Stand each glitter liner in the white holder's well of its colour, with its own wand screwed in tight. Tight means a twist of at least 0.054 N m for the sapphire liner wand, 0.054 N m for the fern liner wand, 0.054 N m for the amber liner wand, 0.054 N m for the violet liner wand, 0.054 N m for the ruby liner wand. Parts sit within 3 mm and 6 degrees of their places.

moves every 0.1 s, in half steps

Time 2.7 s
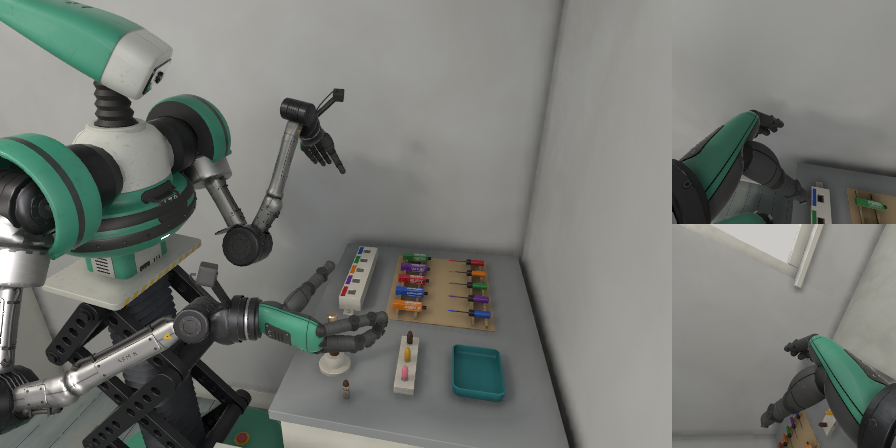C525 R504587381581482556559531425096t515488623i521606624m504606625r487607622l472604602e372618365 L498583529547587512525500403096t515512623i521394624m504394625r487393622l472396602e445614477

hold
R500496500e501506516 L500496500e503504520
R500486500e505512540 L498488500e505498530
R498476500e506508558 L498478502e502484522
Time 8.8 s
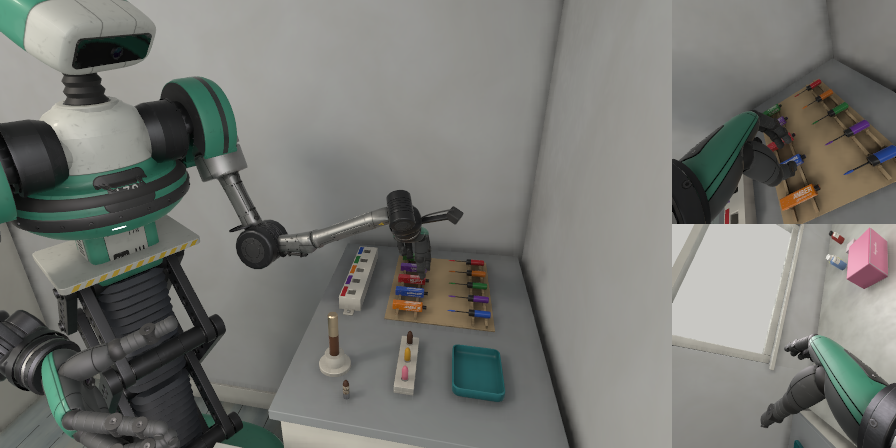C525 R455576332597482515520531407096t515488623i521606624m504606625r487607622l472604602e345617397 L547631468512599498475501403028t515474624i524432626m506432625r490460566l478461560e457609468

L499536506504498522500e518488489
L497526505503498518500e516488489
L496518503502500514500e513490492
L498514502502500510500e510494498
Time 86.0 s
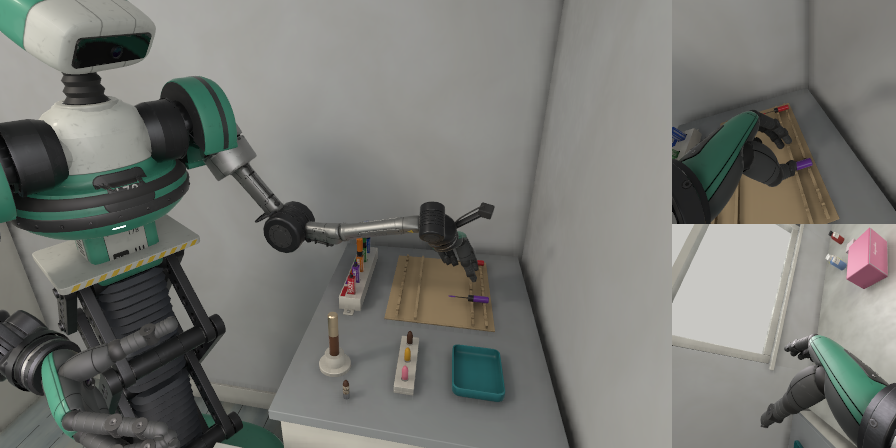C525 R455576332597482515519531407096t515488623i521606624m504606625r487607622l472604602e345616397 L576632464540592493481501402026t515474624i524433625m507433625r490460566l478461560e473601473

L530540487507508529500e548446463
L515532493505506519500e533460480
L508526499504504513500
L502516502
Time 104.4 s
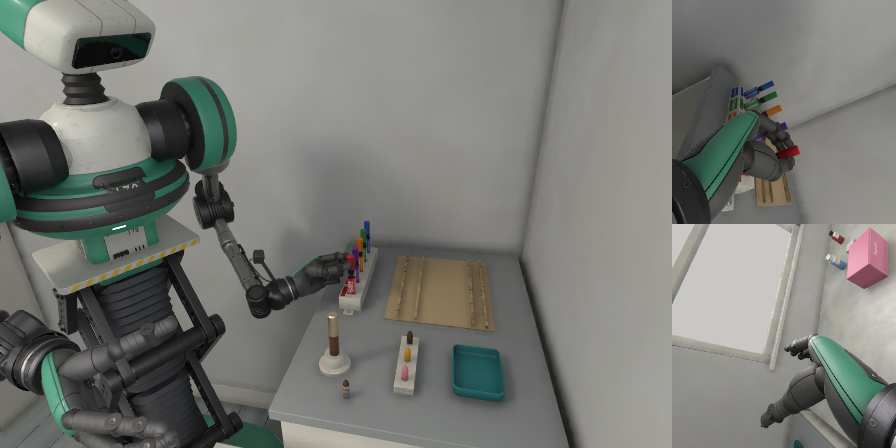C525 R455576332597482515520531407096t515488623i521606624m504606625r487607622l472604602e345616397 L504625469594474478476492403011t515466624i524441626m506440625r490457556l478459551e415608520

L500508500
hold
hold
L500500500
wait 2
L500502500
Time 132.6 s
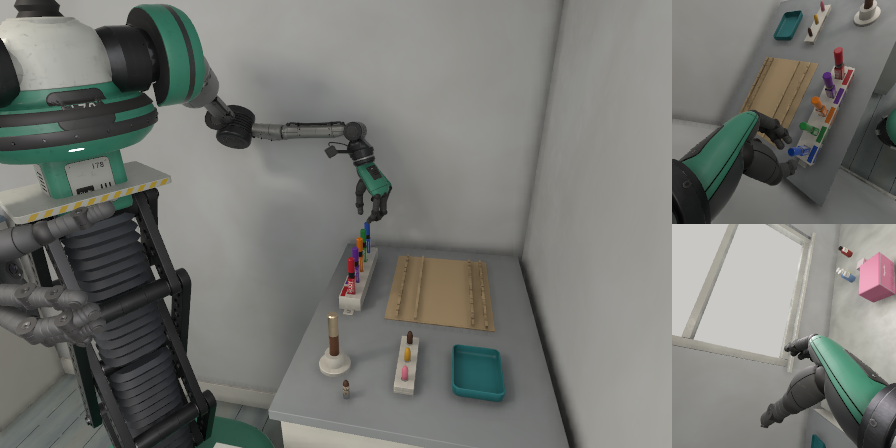C525 R445543334597482515520531407096t515488623i521606624m504606625r487607622l472604602e344583409 L518615517480596518426473562025t515473624i524433626m506434625r491460564l478461557e431560544

L493492463500382500500l501500502
L492500457500382500500i499502499r499500502l501500503
L491504459500384500500t500495499i499504499m500502499r499500500l501500502
L492508465502388502500t500498500i500502500m500501500r500500501
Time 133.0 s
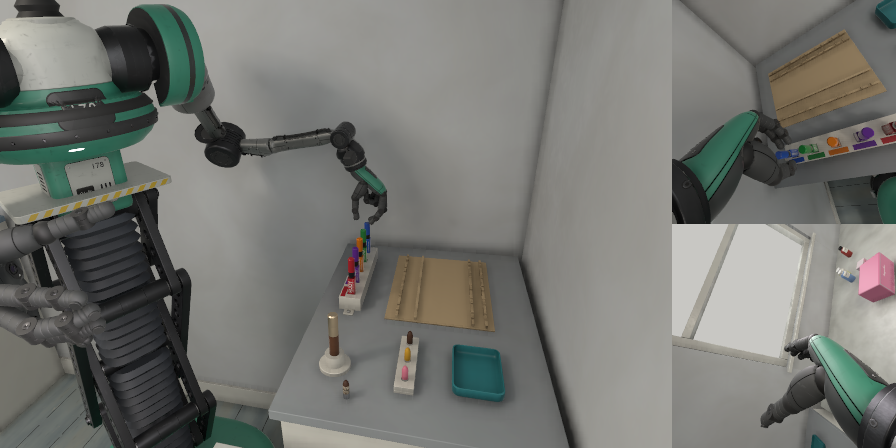C525 R445543334597482515519531407096t515488623i521606624m504606625r487607622l472604602e344583409 L516614509475597497404474489023t515473624i523435625m506434625r490460566l479461559e425570534

L494516479500396502500t500496500i500502500m500502500r500500499
L496524489500410502500t501493498i500504499m500504499r500500498l500500498
L497530496500442502500t500501500i500499500m500500501r500499500l500501500
L500530498500474502500i500498500m500499500r500500501
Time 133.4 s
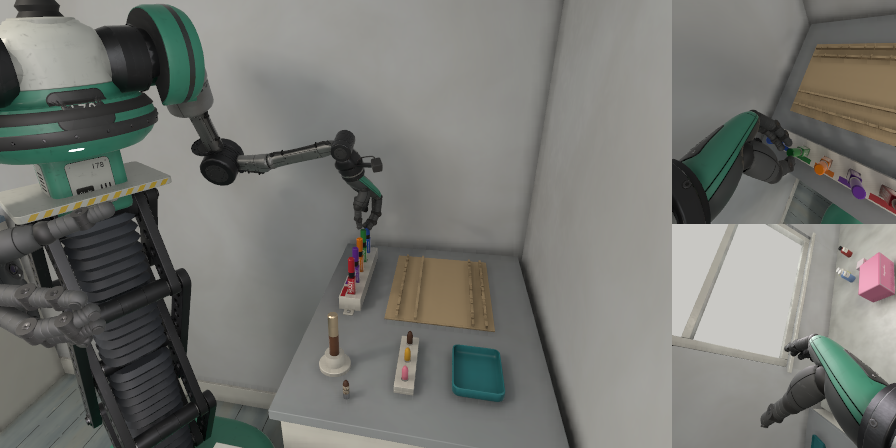C525 R445543334597482514519531407096t515488623i521606624m504606625r487607622l472604602e344583409 L516618506481597482428474436014t516467623i523438625m506437625r490460565l479461558e425577521

L500522500l500500501
L500514500
hold
hold
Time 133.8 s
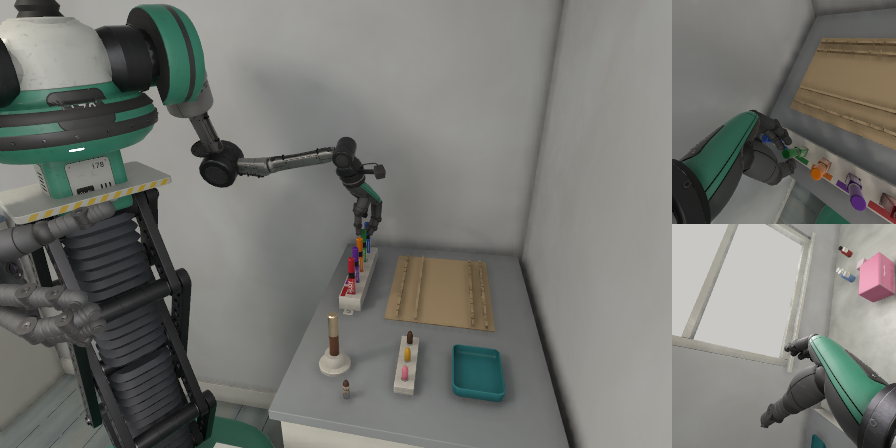C525 R445543334597482515520531407096t515488623i521606624m504606625r487607622l472604602e344583409 L516621506481596481430473434021t515471624i524435625m506435625r490460566l479461559e425577520

hold
L500500498500508500500t500496500i500504500m500504500
L500500498500516500500
L500502498500530500500i500504500m500504500
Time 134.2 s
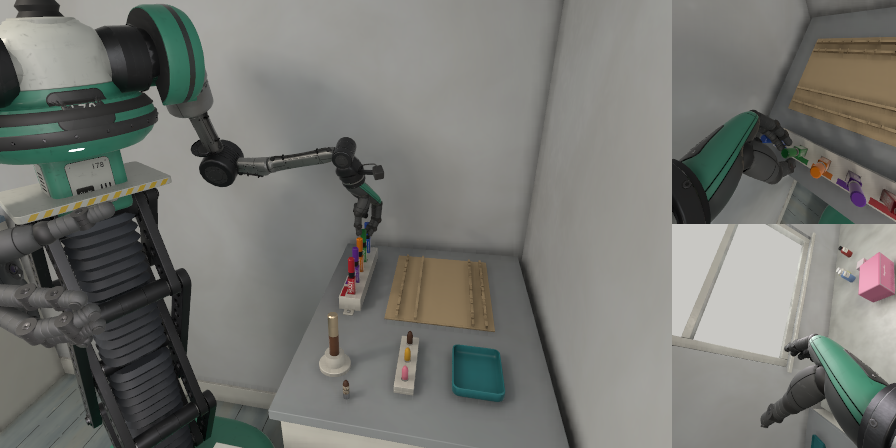C525 R445543334597482515520531407096t515488623i521606624m504606625r487607622l472604602e344583409 L516621506480596482427473437016t515469624i524437625m506438625r490460566l479461559e425577521

L500502500500544500500t500497500i500504500m500504500
L500502500500556500500t500496499i500502499m500502499
L500500498500568500500t501484495i499507498m500507497r500500497l500500498
L499502496500586500500t502477491i498510496m499510495l501500497
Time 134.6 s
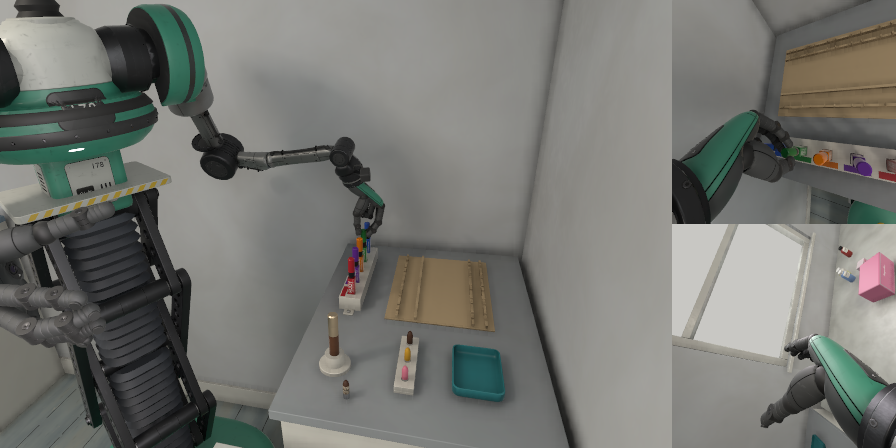C525 R445543334597482515520531407096t515488623i521606624m504606625r487607622l472604602e344583409 L515622506475596492409473468011t516466624i524441625m506440625r490460566l478461559e424574528

L500502498500604500500t502477490i498510496m499512494r500500497
L498502498500616500500t502476490i498511496m499513494r500500497l501499497
L495502497498622500500t502475490i498512496m500514494r500500497
L495502497498624502500t501476490r500500497l500500498
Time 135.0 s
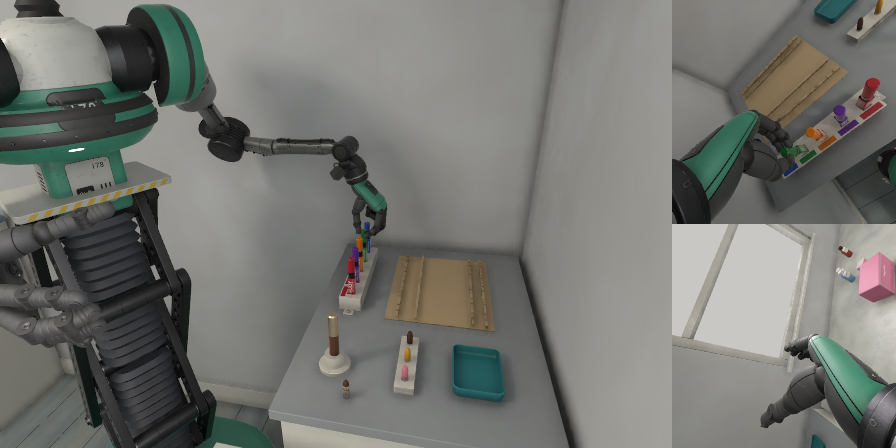C525 R445543334597482515520531407096t515488623i521606624m504606625r487607622l472604602e344583409 L515622506476596513413473541009t516464623i523441625m506440625r490460562l479460555e428565540

L496502499498624502500t501477490i498511496m500513494r500500497l500500498
L494502501498622502500t500479492i498510496m499511495l500500498
L494502501500614502500t500485495i499507498m499508497
L496500503500576502500t500495498i500502499m500503499r500500501l500500501
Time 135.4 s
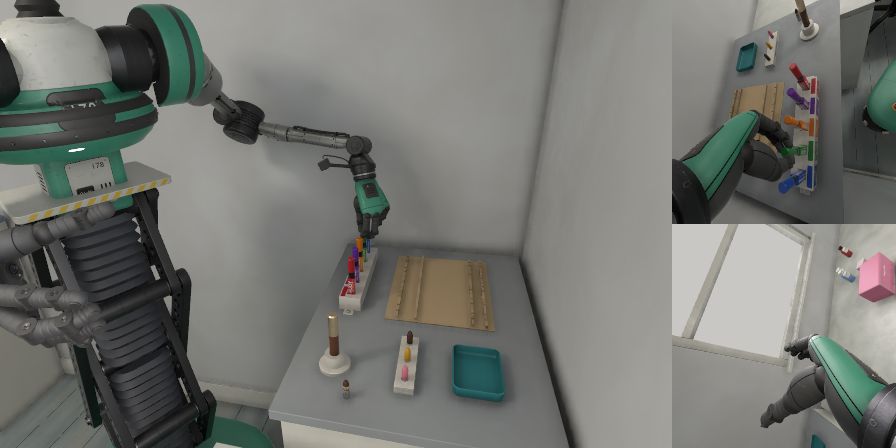C525 R445543334597482515520531407096t515488623i521606624m504606625r487607622l472604602e344583409 L515622506494596527473472592009t516465624i523441625m506440625r490460559l479460553e439556546

L498500502498526502500t500501500i500499500m501499500
L500500502496458501500t500501500i500499500m501498500
L500500502496406499500t500501500i500498500m500497500
L501500504498380498500t500502500i500498500m500497500
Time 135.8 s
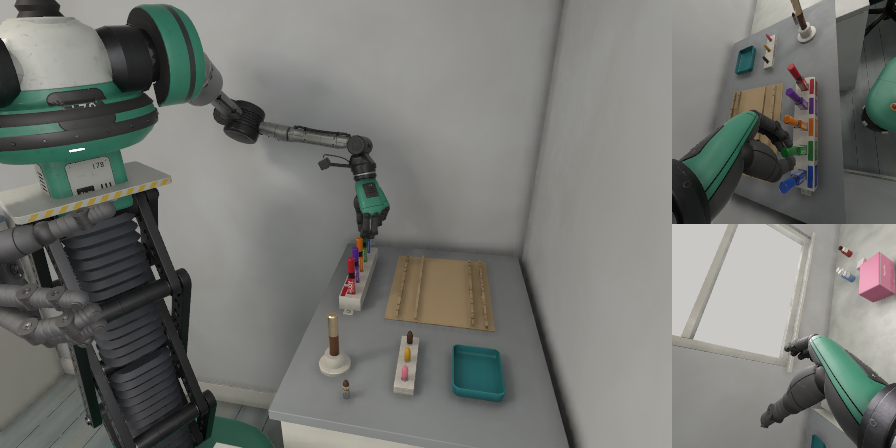C525 R445543334597482515520531407096t515488623i521606624m504606625r487607622l472604602e344583409 L515622506489597524458474587013t516467624i524440625m506438625r490460560l478460554e436557545

L503500504498374498500t500503500i500496500m500496500e439546474
L504500501500372498500t500503500i500497500r500500501l500500501
L502500500500372498500t499503500m500499500r500500502l500500502
L502498502502372500500i500499500r500499503
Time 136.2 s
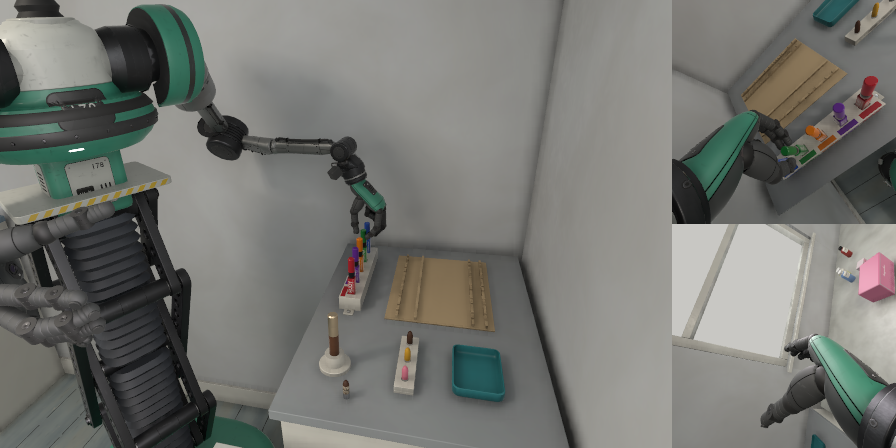C525 R445543334597482515520531407096t515488623i521606624m504606625r487607622l472604602e344583409 L515622506476597506406476523020t516470624i524436625m506435625r490460561l478460555e425567539

L503498504502372502500t499498500i500501500m500502500r500500505l501501505
L502498502501374504500t499496500i500503500m500504500
L500498502501382504500
L500500500500424502500t500497500i500503500m500504500
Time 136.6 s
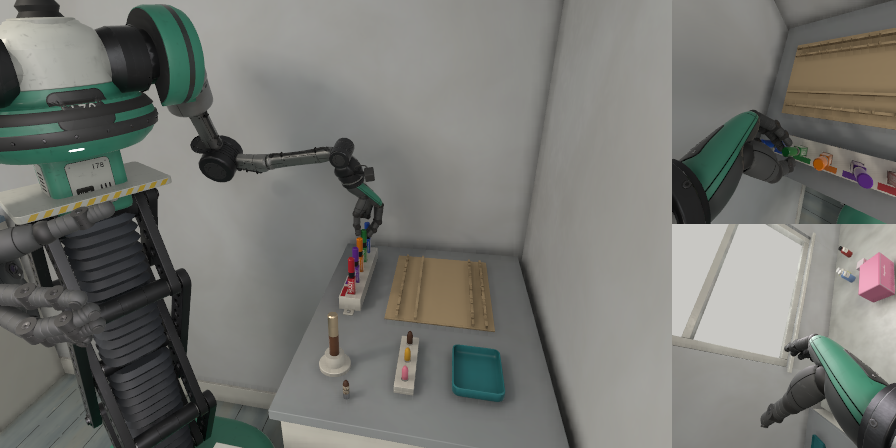C525 R445543334597482515519531407096t515488623i521606624m504606625r487607622l472604602e344583409 L515622506479596484421474444014t515468624i524438625m506438625r490460566l479461560e424576523

L500500500502476502500t500497500i500503500m500503500
L502500500502542502500t501489497i499505499m500505498r500499499l500500499
L502498498500592500500t503477491i498510496m499510495r500500497l500500497
L500500498500620500500t503471487i498513495m499513494
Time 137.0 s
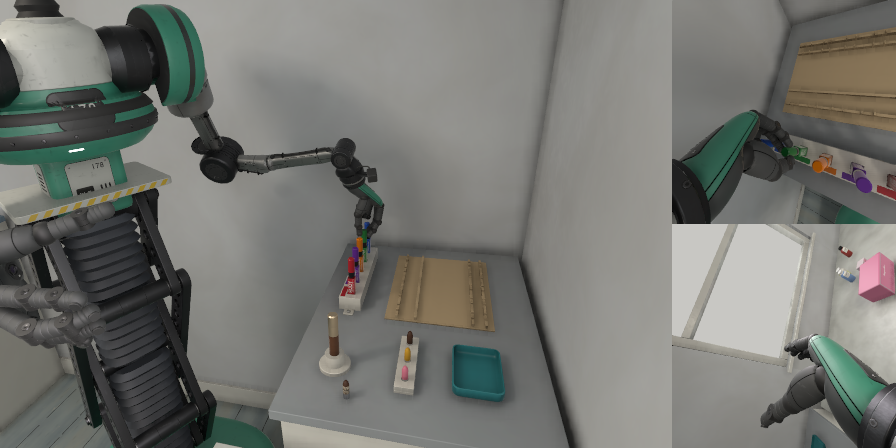C525 R445543334597482515520531407096t515488623i521606624m504606625r487607622l472604602e344583409 L516622506476596489413473458009t515465624i523440625m506440625r490460565l479461559e425575526

L499500496500626500500t503475489i498512495m499512494r500500497l501500497
L497500496500626500500t502476490m500513494r500500497l501499497
L497498494498626502500t502478491i498511496m500512494
L495498497498628502500t501479492m500511495r500500497l500500498
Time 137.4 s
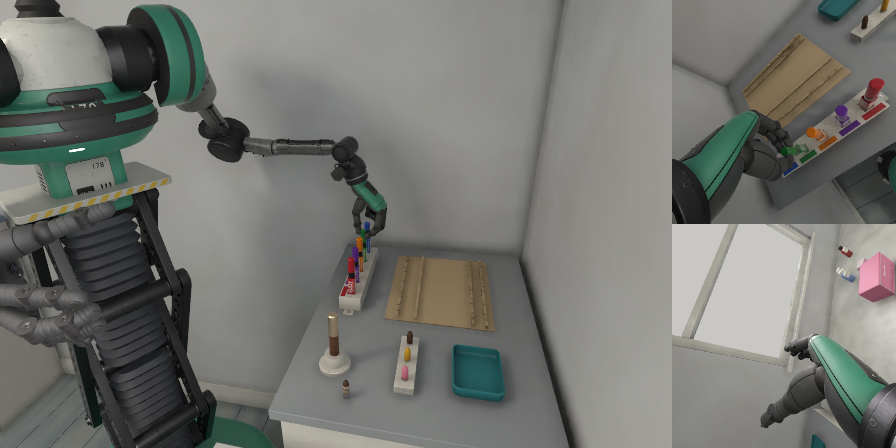C525 R445543334597482515520531407096t515488623i521606624m504606625r487607622l472604602e344583409 L515622506476596513412473539008t516464623i524440625m506441624r491460561l479460555e428565540

L495498497498628502500t501481493i498510497m500510496r500500497l500500498
L496500499498626500500t500482493m500509496l500500498
L496500501498618500500t500487495i499507498m500507497
L496500501498578502500t500495499i500503499m500502499r500500501l500500501
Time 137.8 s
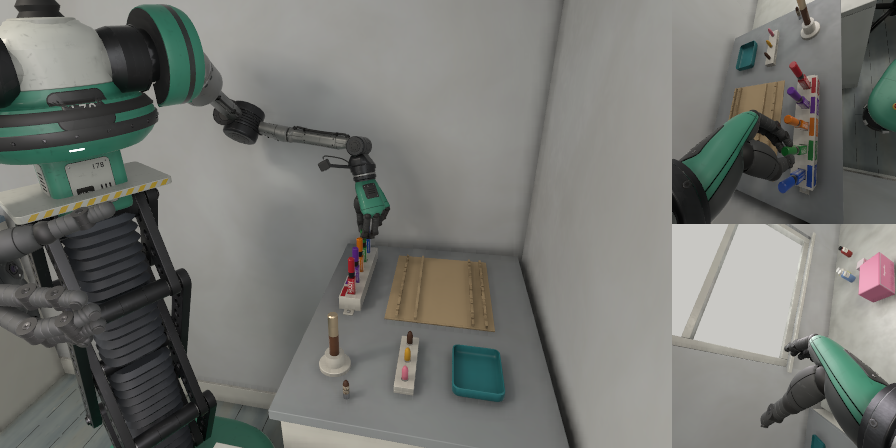C525 R445543334597482515520531407096t515488623i521606624m504606625r487607622l472604602e344583409 L515622506494596527472472592009t516464624i524440625m506441625r491460558l479460553e439556546

L498498500498526502500t500501500i500500499m500499500
L500498502498458500500t500501500i500499500
L502500502496408499500t500501500i500498500m500498500
L500500502495380497500t500502500i500497500m500497500e434542483
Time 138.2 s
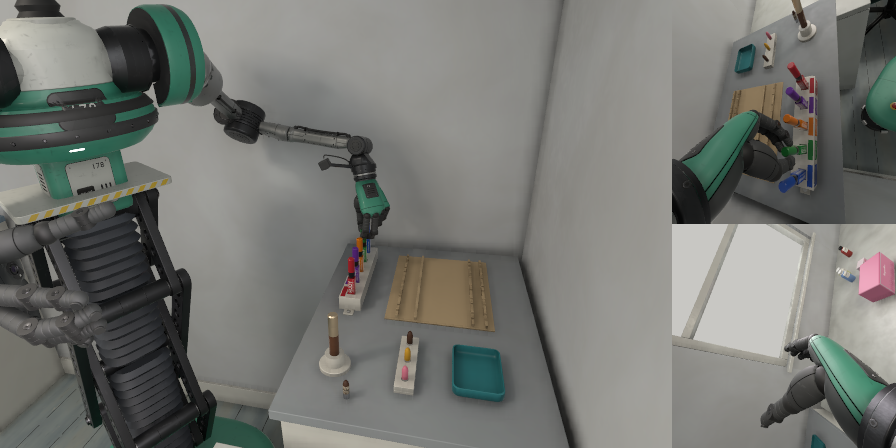C525 R445543334597482515520531407096t515488623i521606624m504606625r487607622l472604602e344583409 L515623506489596524457473586012t516466624i524438625m506439625r491460560l479460554e436557545

L500498502497374496500t500503500i500496500m500496500
L502498502499372496500i500498500
L504500501500374498500t500503500r500500502l500500502
L502500502500374500500t500503500i499500500r499499503e472558430
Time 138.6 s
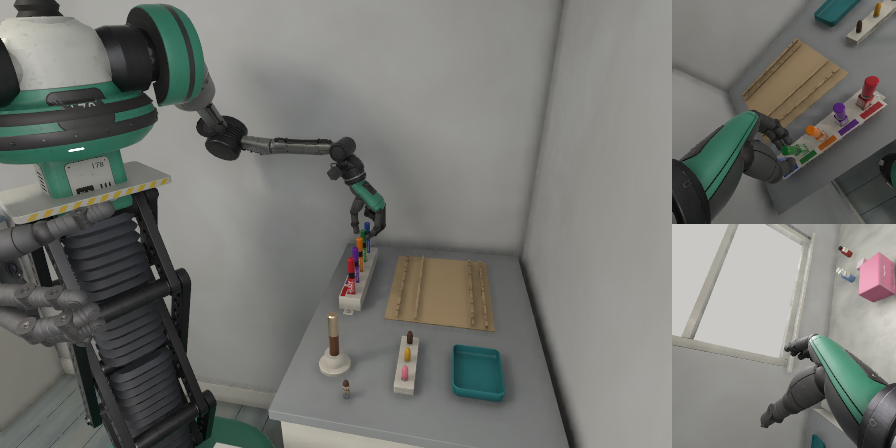C525 R445543334597482515520531407096t515488623i521606624m504606625r487607622l472604602e344583409 L515622506477597506406476523019t516469624i524435625m506436625r491460560l479460555e425567538

L503498504500374502500t499498500i499501500m500502500r499500506l500501505
L502498502501374504500t500496500i500503500m500504500
L500498502501384506500r500500503
L500500500501424504500t500496500i500503500m500504500
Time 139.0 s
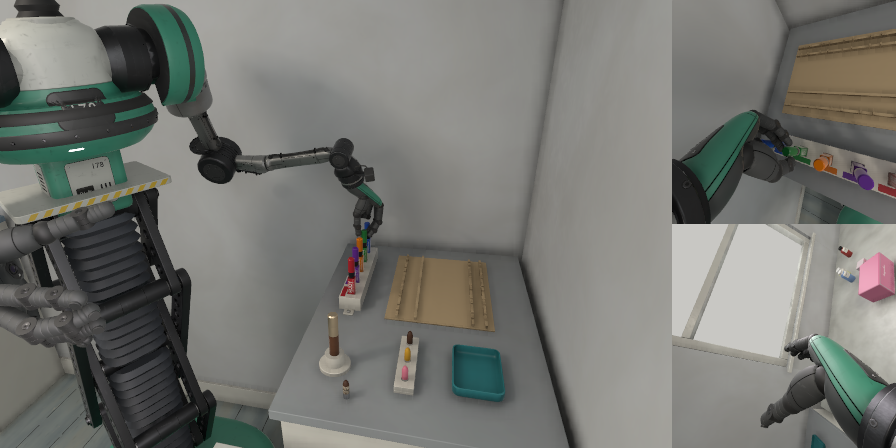C525 R445543334597482515519531407096t515488623i521606624m504606625r487607622l472604602e344583409 L516622506479597484422474444014t515467624i524438625m506439625r490460566l478461559e424577522

L500500500i500503500
Lt500501500i500499500m500499500
Lt501489496i499504499m500504498r500500499l501499499
Lt503478491i498509497m499509496r500500497l501500497
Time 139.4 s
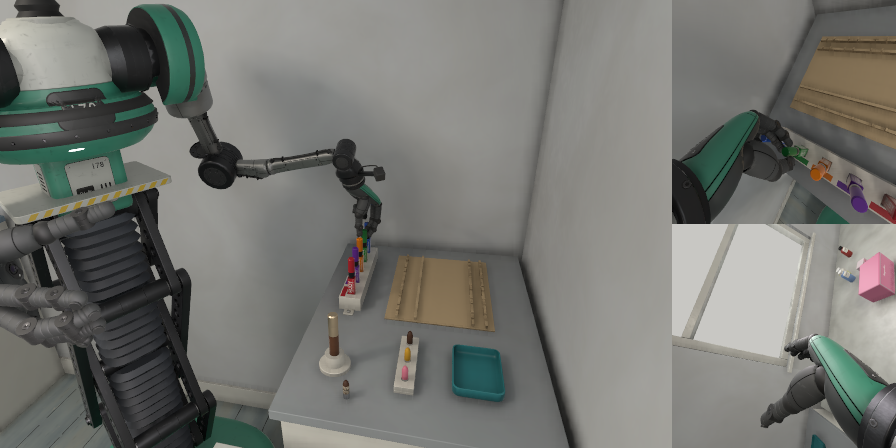C525 R445543334597482515520531407096t515488623i521606624m504606625r487607622l472604602e344583409 L516622507481596482430474434011t515466624i524438625m506440625r490460566l479461559e425578519

Lt503474489i498512495m499512494
Lt503477490i498513495r500500497l501500497
Lt502478491m500511495r500500497l501500497
L500498498500526500500t502481492i497514495m500507497
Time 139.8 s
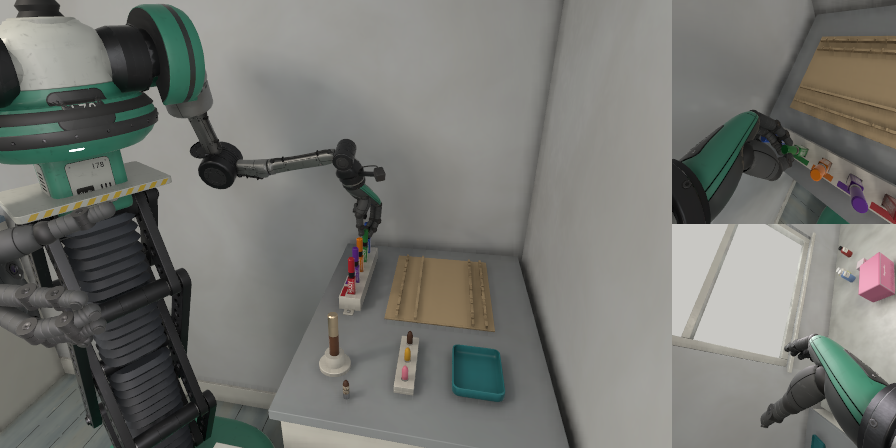C525 R445543334597482515520531407096t515488623i521606624m504606625r487607622l472604602e344583409 L516622506481597482430474434004t515461623i525438625m505446622r490460562l479461556e425578519

L499500496500572500500m500503499r500500497l500500498
L501500496500608502500t502483493i497513496m500502500r500499497l500500498
L499500496498622502500t501485494i497511497m500501500
L499500496498626500500t501486495i497510497r500499498l500499498
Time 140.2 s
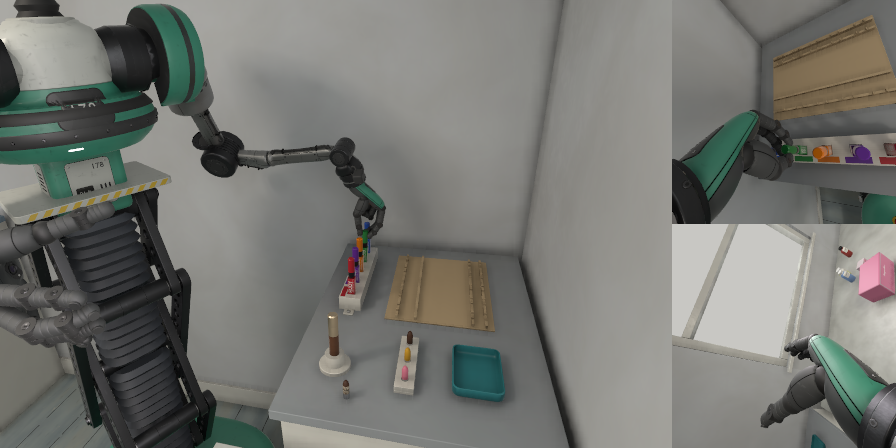C525 R445543334597482515520531407096t515488623i521606624m504606625r487607622l472604602e344583409 L515622506473596498405473488005t515461623i525438625m505446623r490460559l479461553e425572530

L497500496498626500500t501488496i498510497m501500500r500499498
L497500496498626500500t501490496i498509497m501499500
L496500499498626500500r499499499l500499499
L496500501500626500500t500492497i498508498m500498501r499499499
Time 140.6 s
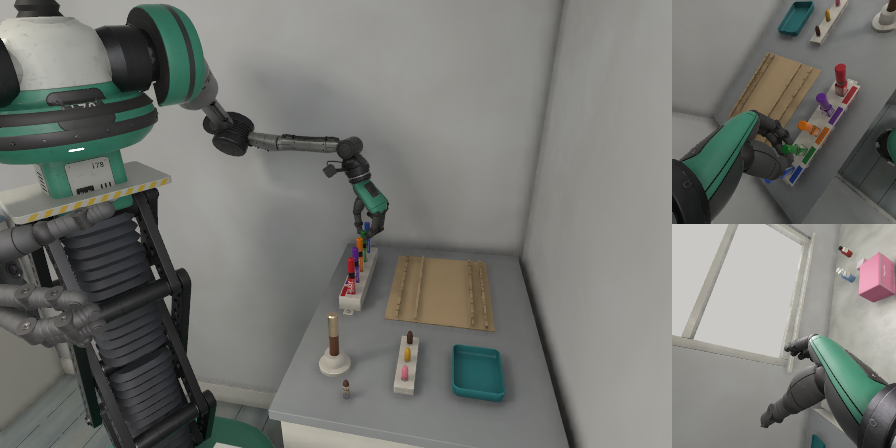C525 R445543334597482515520531407096t515488623i521606624m504606625r487607622l472604602e344583409 L515622506481596520430472566005t516461623i524437625m506445623r490459557l479460552e432562542

L496500501500626500500i498511497m500499501l500499499
L496500501498600502500t500496499i499505499
L498500500498554502500t500499500i500500499m500501500r501501500l500501501
L500500502498492500500t500501500i500499500m500499500l500501501
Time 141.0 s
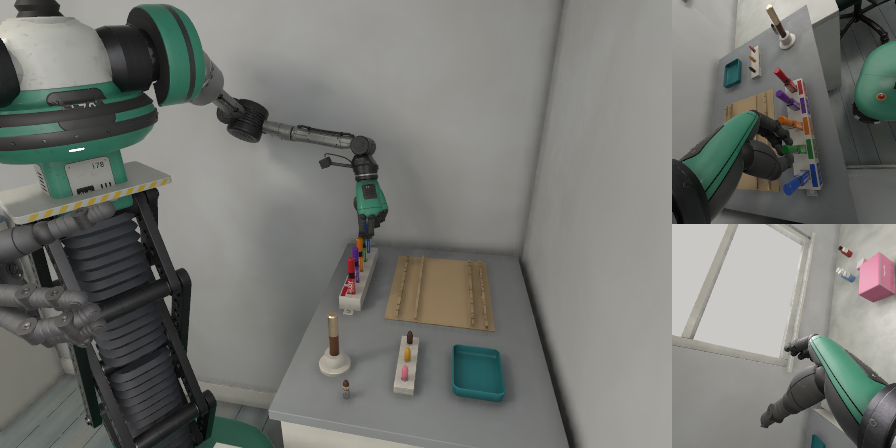C525 R445543334597482515519531407096t515488623i521606624m504606625r487607622l472604602e344583409 L515623506497596528486472595007t516463623i525437625m506445623r490458556l478459551e440555545

L502500502498430498500i500498500m500498500
L503500504498390498500t500502499i500498500m500497500
L502500502498374498500t500502500i499497500m500496500
L502500502497372496500t501503500i499497500e439548466
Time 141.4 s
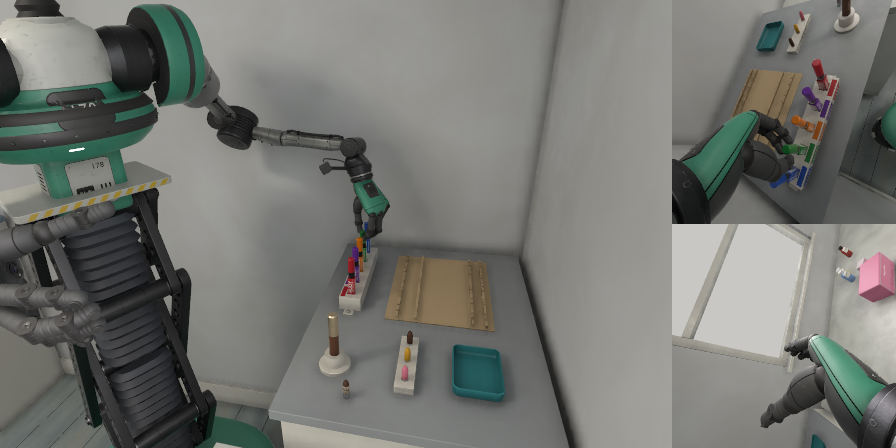C525 R445543334597482515520531407096t515488623i521606624m504606625r487607622l472604602e344583409 L515623506482597519432474569011t515465623i525434625m506443623r491459556l478460552e432561543

L502498502499374496500t500503500m500496500r500500501l501500501
L502498502500374500500t500504501i500501500m501496501r499500504l501502502
L502498502502372502500t499504501i500503500m501495502r499501504l501501505
L502500502500372502500t499498501i500505500m501501502r499501508l500501507
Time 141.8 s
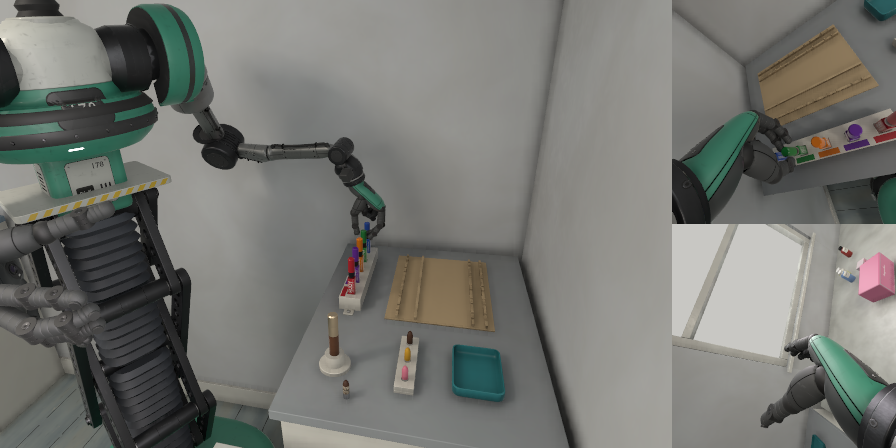C525 R445543334597482515519531407096t515488623i521606624m504606625r487607622l472604602e344583409 L515622506475597497404475491019t515469624i524433625m506438624r490459560l479461554e424571532

L501500504500374502500i500505500
L500500502501402504500t500496500i500505500m500504500
L500498500503448504500t501500500i500501500m499500500
L500498500502510502500t501490497i499505498m499505498r500499499l501500499
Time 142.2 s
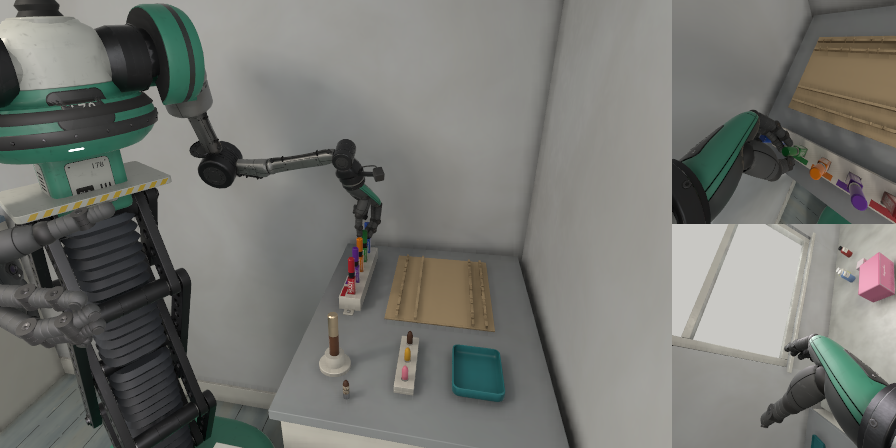C525 R445543334597482514519531407096t515488623i521606624m504606625r487607622l472604602e344583409 L516622506481596481430473434012t515466624i524438626m506440625r490460566l478461560e425578519

L500500500500570500500t502480493i498509497m499509496r500500497l501500497
L500500498500610500500t502477491i498512496m500511495
L500498498500624500500r500500497
L499498496500626500500t502481493r500500497l501499497
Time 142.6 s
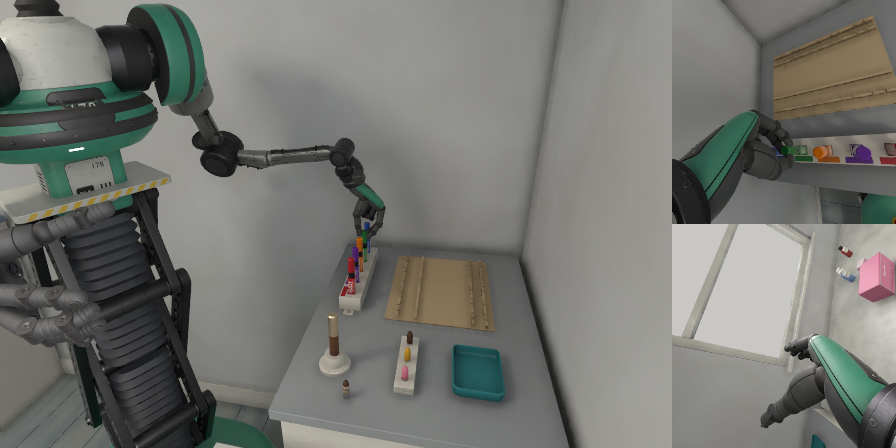C525 R445543334597482515520531407096t515488623i521606624m504606625r487607622l472604602e344583409 L515623506473596498404473488008t516463623i524439625m506442624r490460563l479461557e424572531

L499500496500626500500t501483493i498511496m500509496
L497500494498628500500t501484494i498510497m499508497r500500497
L495498497498628502500t500486495i498509497m499507497r500499497l500500498
L496498499498626502500t500487495i498508497l500500498
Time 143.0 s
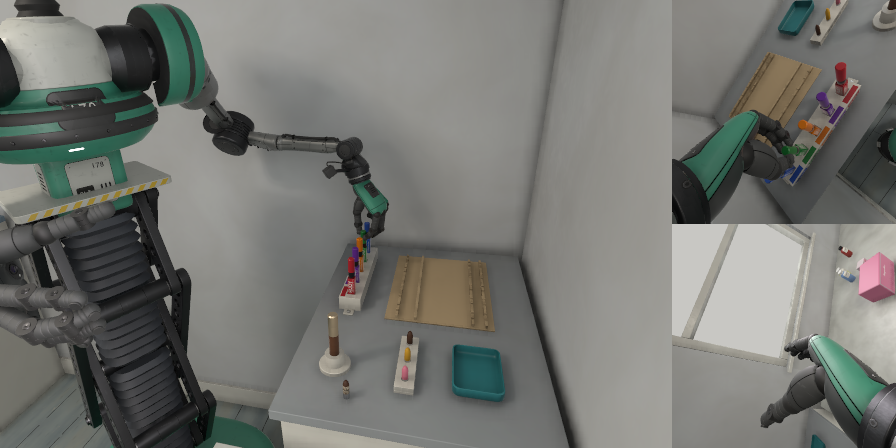C525 R445543334597482515520531407096t515488623i521606624m504606625r487607622l472604602e344583409 L515623506481596520430472566008t516463624i524439625m506442625r490460559l479460554e432561543

L496500501498626502500t500488496m500505498r500499498
L496500501498600500500t500494498i499504499m500502499
L498498500498554500500t501500500i500500501m500499500r500501501l500500501
L500498500498492500500t500501500i500499500m500498500
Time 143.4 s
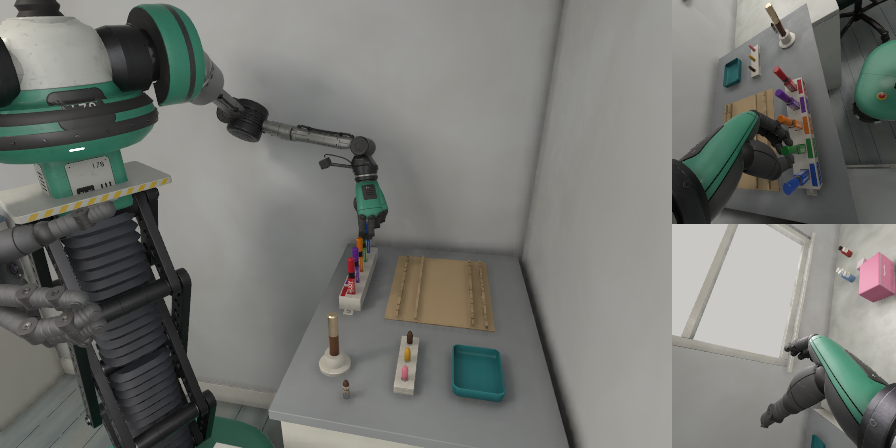C525 R445543334597482515519531407096t515488623i521606624m504606625r487607622l472604602e344583409 L515623506497596528485472595008t516464624i525438625m505443624r490459558l479460553e440555545

L502498500498430500500t500501500i500499500m500497501
L502500502496390499500t500502499i500498499m500497500e441538488
L502500502497376496500t500502500i500497500m500497500
L501500504499372496500t500504500i500496500m500496500
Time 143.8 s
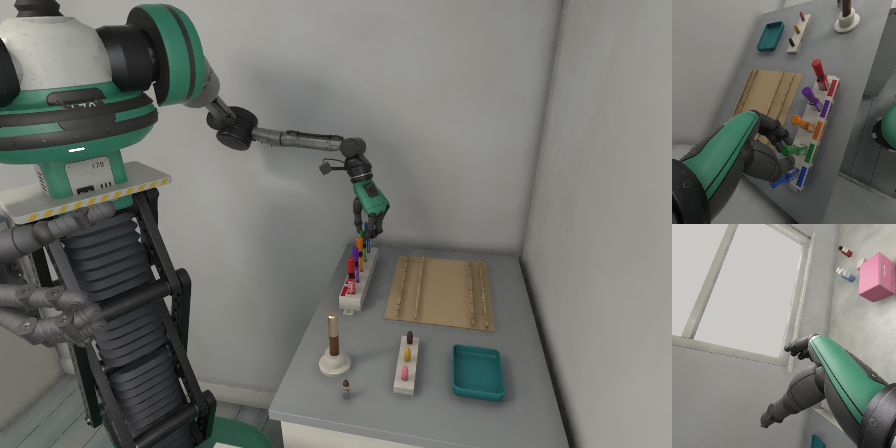C525 R445543334597482515520531407096t515488623i521606624m504606625r487607622l472604602e344583409 L515623506482597519432474569014t515466623i525436625m505439624r490460559l478460554e431561543

L502498502500372498500t500504500i500498500r500500502l501500502e449552452
L502498502500372498500t500504500i499500500r500500503l501501502
L502498502500374500500m501498500r500500503l501501503
L501500504500374502500t500497501i499505501m501504501r500499505l500500505
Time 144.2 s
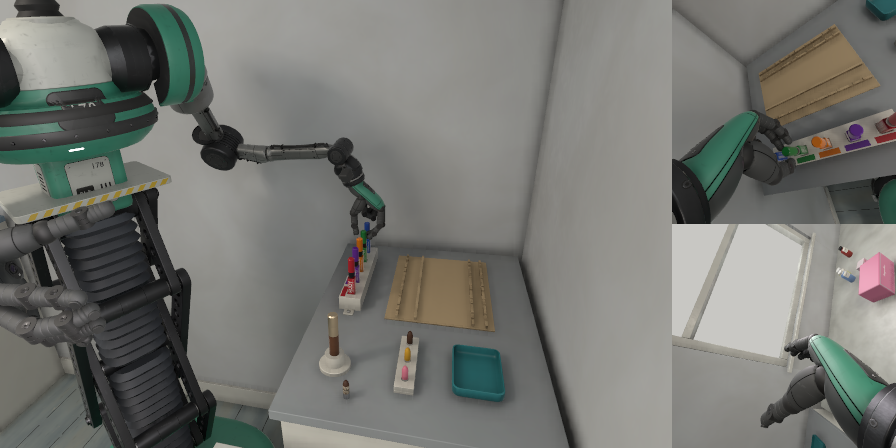C525 R445543334597482515519531407096t515488623i521606624m504606625r487607622l472604602e344583409 L515623506476597497403476491020t515470624i524434625m506436625r490460562l479461556e423572532

L501500504501374504500t500497501i500505500m501504501l500500504
L500500500501402504500t500496501i500506500
L500500498501450504500t500499499i500503499m500501499r500500501
L500500500502508502500t500492498i499505499m500504498l500500499
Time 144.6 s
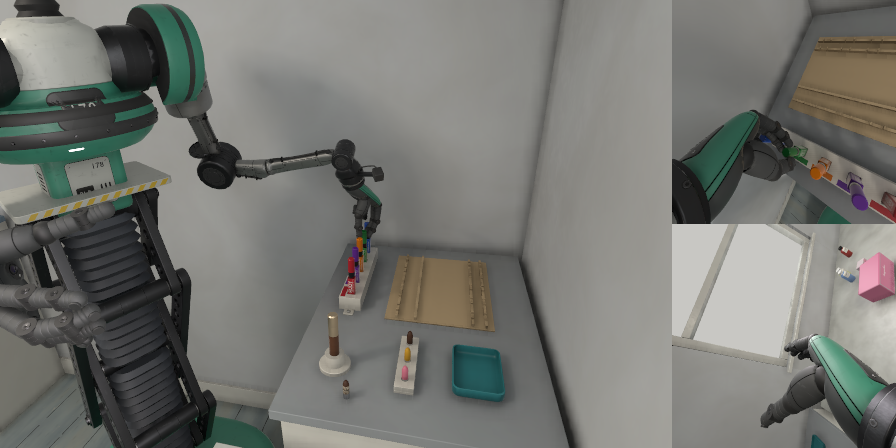C525 R445543334597482514519531407096t515488623i521606624m504606625r487607622l472604602e344583409 L516623506481596481430473434013t515468625i524440626m506440626r490459566l479461560e424578519

L502500500502564502500t501485495i499508498m499507497r500500497l501500497
L502500498502600500500t501488496i499507498
L500498498500614500500t501490497m500504499
L499498496498616500500r500500497l501500497
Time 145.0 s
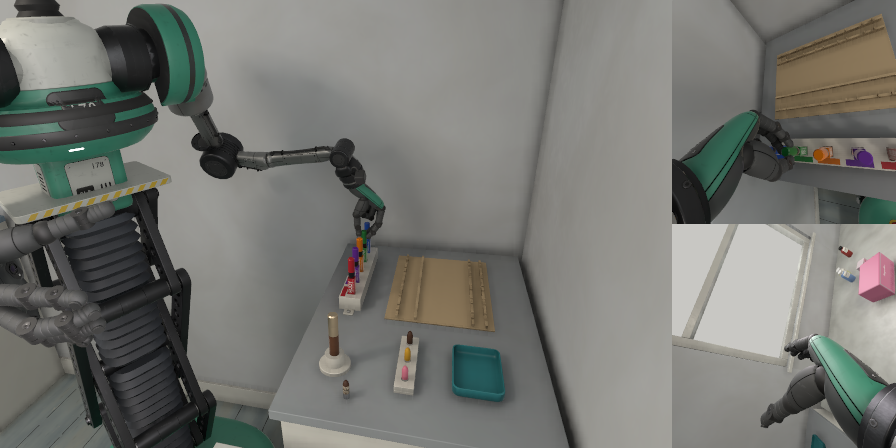C525 R445543334597482515520531407096t515488623i521606624m504606625r487607622l472604602e344583409 L515623506474596497405474482008t515465624i524441626m506443624r490460563l479461557e424573529

L499498496498616500500t501489497i498507498m500503499
L497500496498616500500t501488496i498508497r500500497
L497500496500616500500r500500497l500500498
L496500499500616502500l500500498
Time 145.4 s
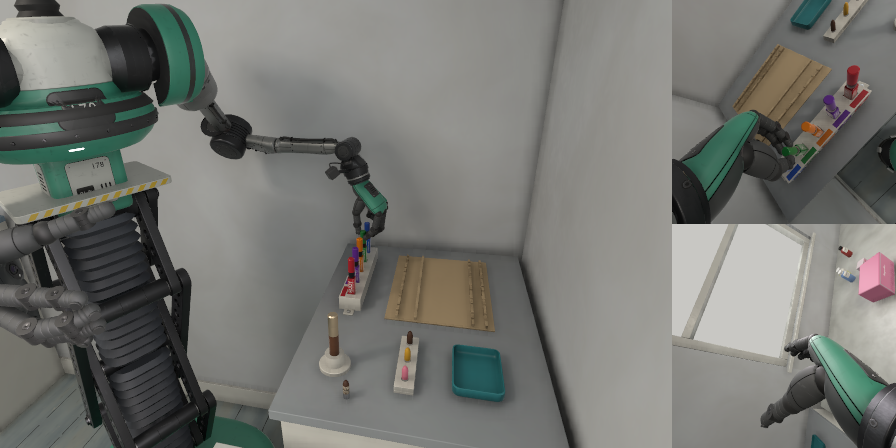C525 R445543334597482515520531407096t515488623i521606624m504606625r487607622l472604602e344583409 L515623506479596518422472556008t516465624i524440625m506443624r491460560l480461554e430563541

L496498499498616502500t499489497r500499497l500499498
L496498501498616502500t498490497
L496498501498616500500
L496498501498592500500t496491497i499508498m501500500r499499499l500499499
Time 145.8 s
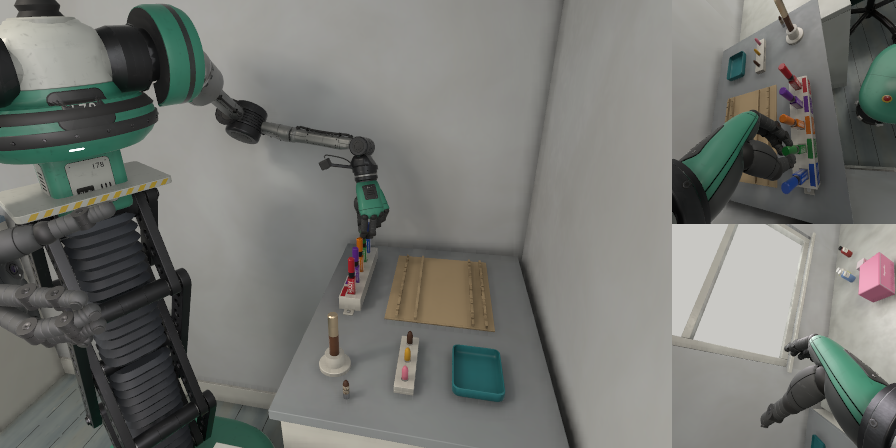C525 R445543334597482515519531407096t515488623i521606624m504606625r487607622l472604602e344583409 L515623506497596528486471595007t518464624i524439626m506445624r491459557l479460552e441555545

L496498501498548502500t496492497m501499500
L498498500500516502500i499508498m501498501r499499499
Lt498494498r500499499l500499499
Lt499495498i499508498m500497501
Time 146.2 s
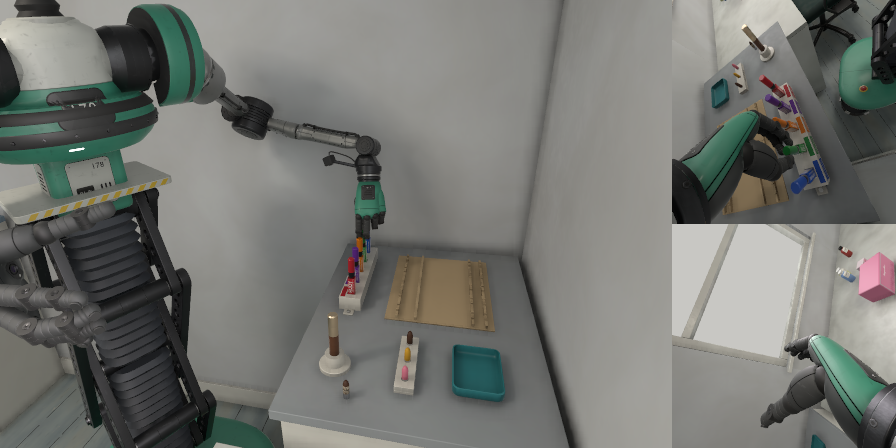C525 R445543334597482515520531407096t515488623i521606624m504606625r487607622l472604602e344583409 L515623506503596528507472596008t515464624i524438626m506445624r490458556l479459551e444554545

Lt499496499i499506499m500498501l500499500
L498500500t500498500i500502500m500500499l500500501
L500500498500496500500t501500500i500499500m500501499r500501500l500501501
L500500498500462500500t501500500i500498500m500500499
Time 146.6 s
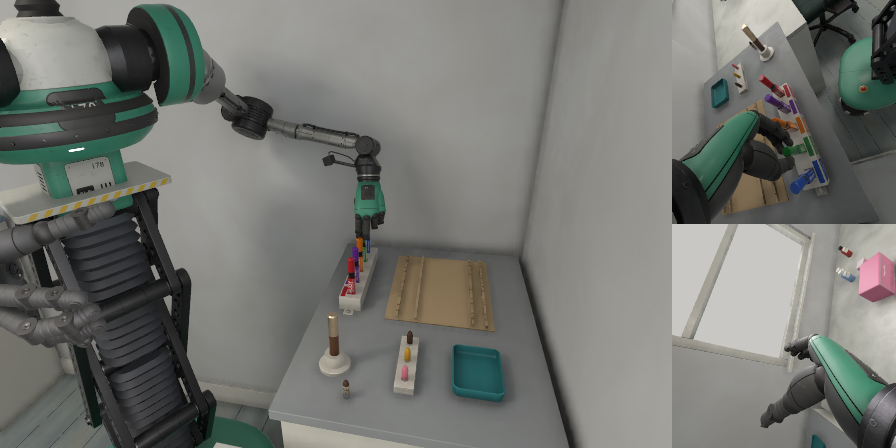C525 R445543334597482515520531407096t515488623i521606624m504606625r487607622l472604602e344583409 L515623506502596528506472596010t515466624i524438626m506443624r490458556l478459551e444554545

L502500500500426500500t500501499i500497499m500499500
L502500502500404500500t500502499i500497499m500498500
L502500500500400500500t500505500i500496500m500494501r500500501l501500501
L502500500500400498500i500498500m500493501r500501504l501502503
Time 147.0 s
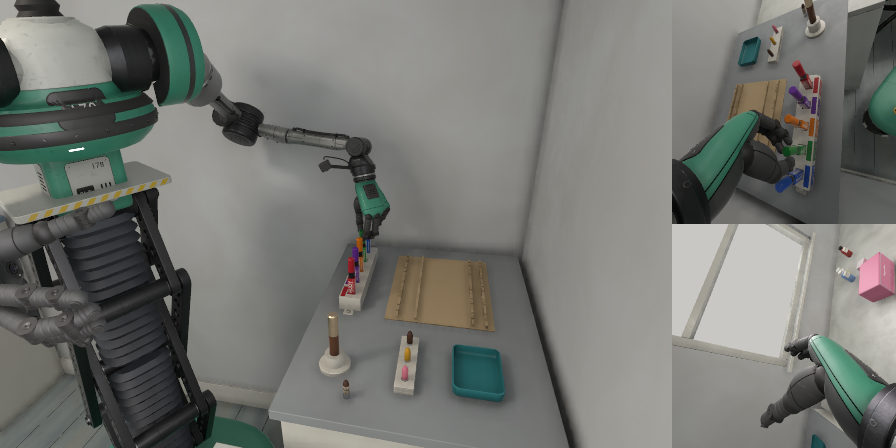C525 R445543334597482515520531407096t515488623i521606624m504606625r487607622l472604602e344583409 L515623506486596524452472583015t515468624i524435626m506441624r490459556l478459552e436558544

L502498502500406498500r499499505l501501505
L502498500500438498500m500497501r500501506l500500504
Li499501500l500500502
Lr500501504l500500502
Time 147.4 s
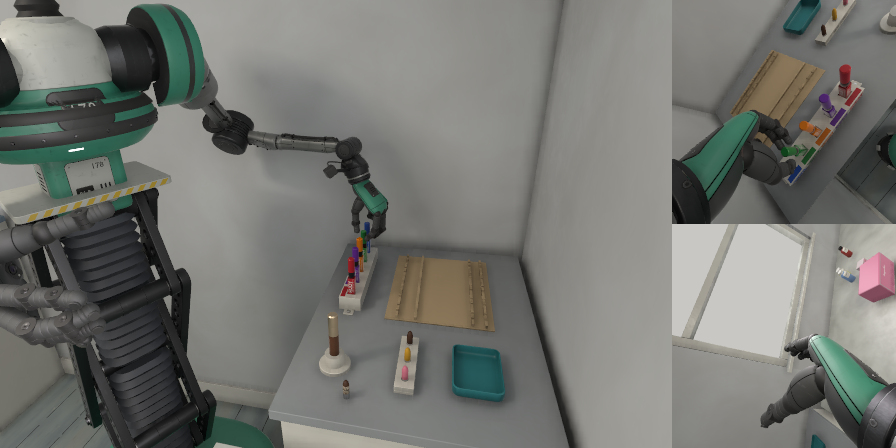C525 R445543334597482515520531407096t515488623i521606624m504606625r487607622l472604602e344583409 L515623506478596516420473554022t515471624i524434626m506435625r490460563l478460556e430562542

Lr500500502
Lr500500502l500500502
Lt500496500i500506500m500505500l501500502
L500500500500502502500r500500501
